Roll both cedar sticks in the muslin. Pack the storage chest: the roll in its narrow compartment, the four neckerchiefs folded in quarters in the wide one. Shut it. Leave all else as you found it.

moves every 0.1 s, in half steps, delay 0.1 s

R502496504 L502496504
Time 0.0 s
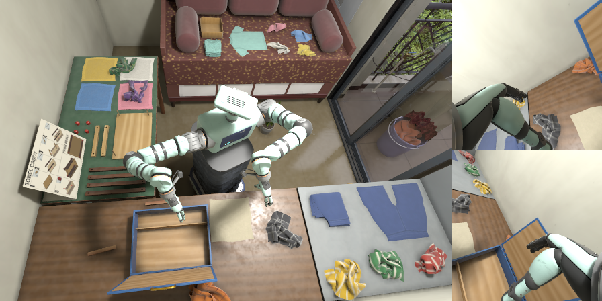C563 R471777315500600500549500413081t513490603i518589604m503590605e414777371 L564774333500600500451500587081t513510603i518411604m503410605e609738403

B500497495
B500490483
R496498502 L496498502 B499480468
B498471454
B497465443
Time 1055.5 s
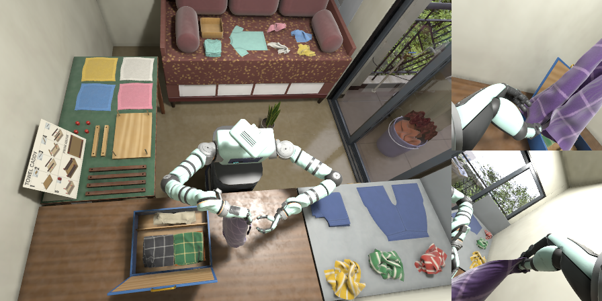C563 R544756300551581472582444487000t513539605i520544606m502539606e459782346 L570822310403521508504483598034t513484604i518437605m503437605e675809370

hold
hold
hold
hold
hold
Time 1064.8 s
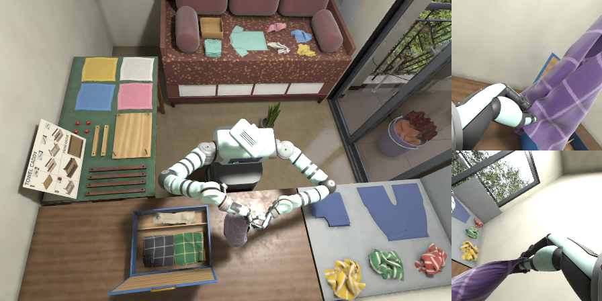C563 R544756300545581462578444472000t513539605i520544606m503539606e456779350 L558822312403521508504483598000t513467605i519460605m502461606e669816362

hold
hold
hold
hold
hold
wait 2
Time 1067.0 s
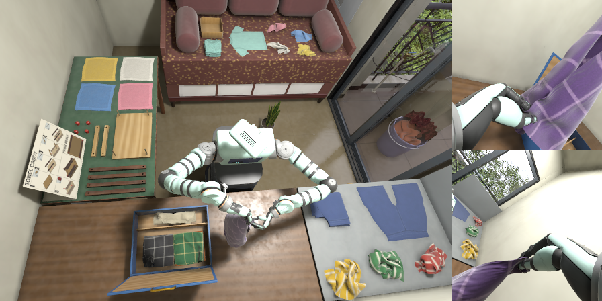C563 R544757300543582462578445469000t513539605i520544606m503539606e456778350 L561822312403524508504483598000t513467605i519460605m502461606e669814363

R504500498508520508500 L558478499498502472500
R504502498510522509500 L560474497498502470500
R502506496509522511500 L558476499496502468500
R502510496507522510500 L556478497496502468500
R502512496508522508500 L556476497498502470500
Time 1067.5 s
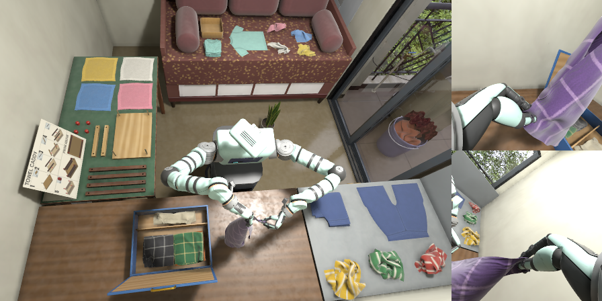C563 R545759298528588462574455450000t514539605i520545606m503539606e460773352 L577817311413549508501486599000t513467605i519460605m502461606e675797373

R502514496510522509500 L552476497498502470500
R502518496509522511500 L550476497498502468500
R502522496509522511500 L548478495498502468500
R502524496509522511500 L546478493496502470500
R502526496507522510500 L544478492496502470500
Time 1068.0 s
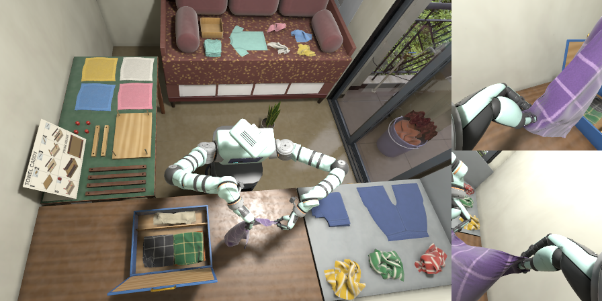C563 R545765297513593466565467432000t514539605i520545606m503539606e464768352 L592813309431572508499488599000t513467605i519460605m502461606e676791379

R502528496508522508500 L542478494498500468500
R502530496510522509500 L538480492498500468500
R502534496509522511500e524486499 L536480492496502470500
R502538496509522511500 L534482492496502470500
R502540496510522509500 L531482492496500468500
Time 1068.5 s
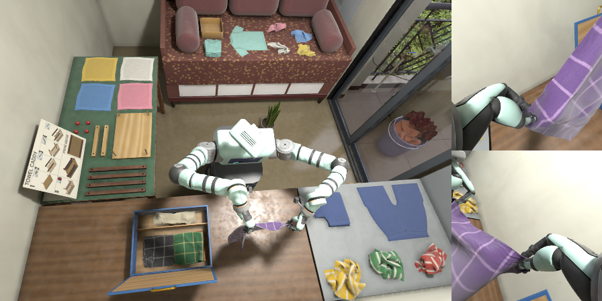C563 R546776295496597475550480416000t514539605i520545606m503538606e471764352 L606808306458590506497492600000t513466605i519460605m502461606e674786379

R502542494508522508500 L527484489496500468500
R500546494507522510500 L525486489498502468500
R500550496510520509500 L523486489498502470500
R502552496510520509500 L519486489496502470500e479480485
R502554494509522511500 L515488489496500468500
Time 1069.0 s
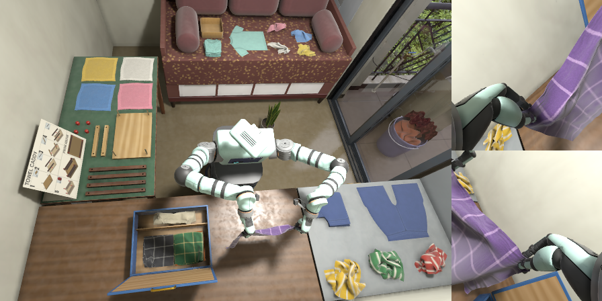C563 R546788293485598484535490407000t514539605i520545606m503538606e476763351 L613805302483599504497496600000t513466605i519460605m502461606e670782376

R502556496510522509500 L511490489496500470500
R500548496508518506500 L509494490497502474500
R500538496506514506500i496486494 L504496492497502480500
R500526500504510504500 L502496494497500486500
R500516502502506502500 L500496498499500490500
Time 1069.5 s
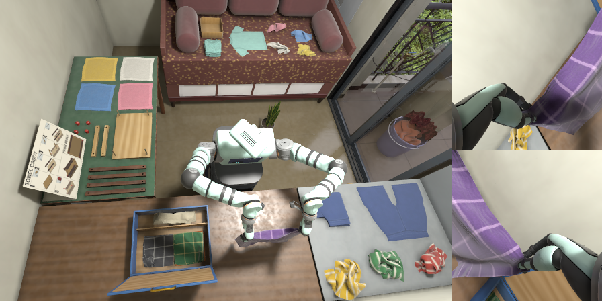C563 R546802292476597495518499402000t514540605i518546606m503538606e483764347 L617804299507600501498499600000t513466605i519460605m502461606e666778373

hold
hold
hold
R498498502
hold
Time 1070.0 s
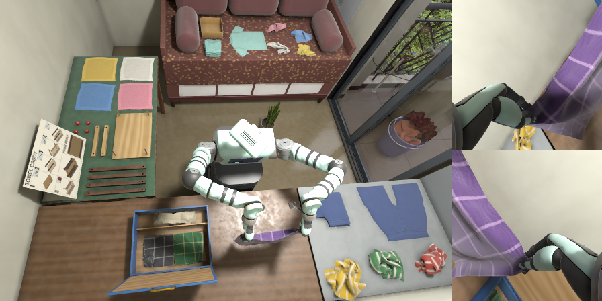C563 R546804292475597496517500401000t514540604i517547607m503537605e484764347 L617804298510599500498500600000t513466605i519460605m502461606e665778372

hold
L498496502
hold
hold
hold
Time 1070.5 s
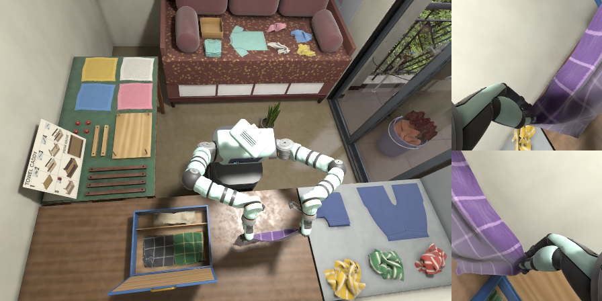C563 R546804292475597496517500401000t514540604i517547607m503536605e484764347 L617804298510599500498500600000t513466605i519460605m502461606e665778372

hold
hold
hold
hold
hold
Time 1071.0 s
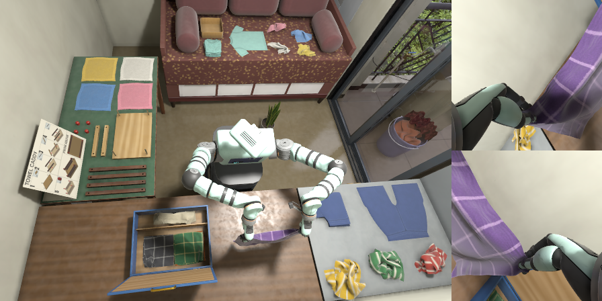C563 R546804292475597496517500401000t514540604i517547607m503536605e484764347 L617804298510599500498500600000t513466605i519460605m502461606e665778372

hold
hold
hold
hold
hold
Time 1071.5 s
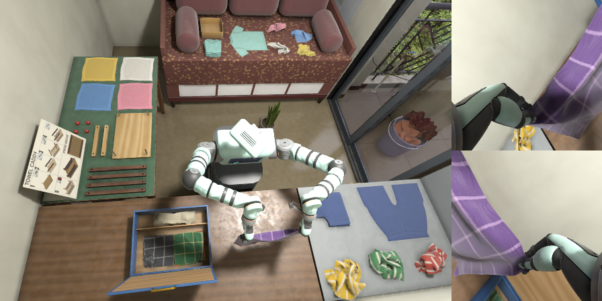C563 R546804292475597496517500401000t514540604i517547607m503536605e484764347 L617804298510599500498500600000t513466605i519460605m502461606e665778372

hold
hold
hold
R498498500 L500498502
R498504492502500500500 L504504494502500500500
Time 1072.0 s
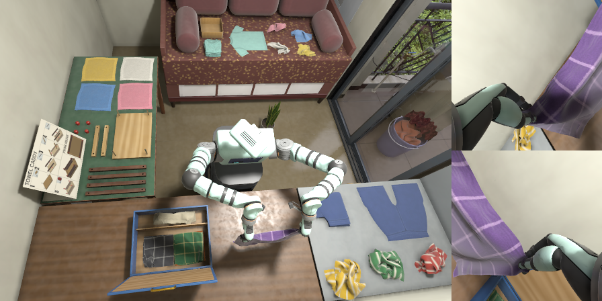C563 R546804292475597496517500401000t514540604i517547607m503536605e484764347 L617804298510599500498500600000t513466605i519460605m502461606e665778372

R499514484504500502500 L511514485504500500500
R497528480508500502500 L515528479508500500500
R497538482510500501500 L515540483510500501500
R498544498512500501500 L508544500512500501500
R495548518514500501500 L499546520514500501500
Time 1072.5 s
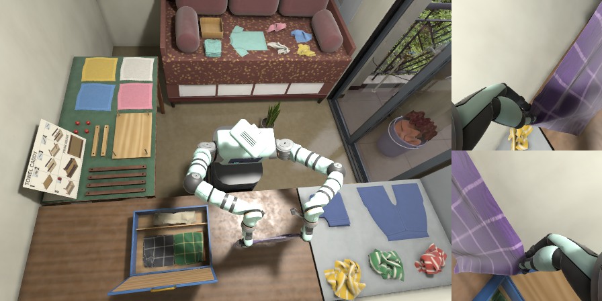C563 R546812287474596503516507402000t514541604i517547607m503536605e486768343 L620812294509599507498493600000t513466605i519460605m502461606e664781369

R494546534514500501500 L496546534514500501500
R494542542514500501500 L496542540514500501500
R494542542512500501500 L496542542512500501500
R494544540512500501500 L496542540512500501500
R496544540514500501500 L496542540514500501500
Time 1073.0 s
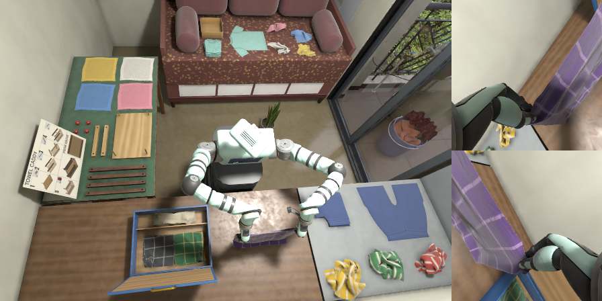C563 R545825297473595514516519403000t514541604i517547607m503536605e484771342 L619825304509598520498481598000t513466605i519460605m502461606e668784371

R494544540514500501500 L496544540514500501500
R494542540512500503500 L496544542512500503500
R494542542512500503500 L494542542512500501500
R496542542512500501500 L496542542512500501500
R494544540512500501500 L496542542512500501500
